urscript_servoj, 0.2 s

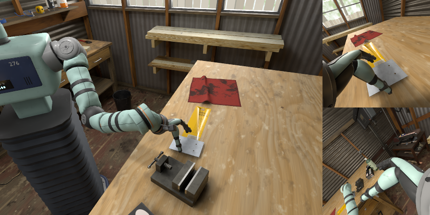R joints 47 66 -22 138 -135 54 -63, 393 -73 1393, 8 99 -13, 98 -10 -19, 81, tips 13 -10 103, 18 89 104, 3 90 105. L joints 48 8 43 78 -28 -115 135, 485 548 1135, 33 37 -87, 71 -71 -3, 81, tips 13 10 103, 18 -89 104, 3 -89 105. Torso joints 424. Camera 926 305 1643, -76 28 -59, 37 93 -3
servoj([0.8245, 1.1558, -0.3853, 2.4115, -2.3589, 0.9472, -1.0995]) # right
rq_move(0) # right
set_thumb([0.013, -0.010, 0.103]) # right
set_index([0.018, 0.089, 0.104]) # right
set_middle([0.003, 0.090, 0.105]) # right
servoj([0.8372, 0.1339, 0.7558, 1.3552, -0.4923, -2.0157, 2.3589]) # left
rq_move(0) # left
set_thumb([0.013, 0.010, 0.103]) # left
set_index([0.018, -0.089, 0.104]) # left
set_middle([0.003, -0.089, 0.105]) # left
set_torso([0.424])

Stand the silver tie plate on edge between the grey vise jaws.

servoj([0.8259, 0.1366, 0.7568, 1.3359, -0.4931, -1.9919, 2.3690]) # left
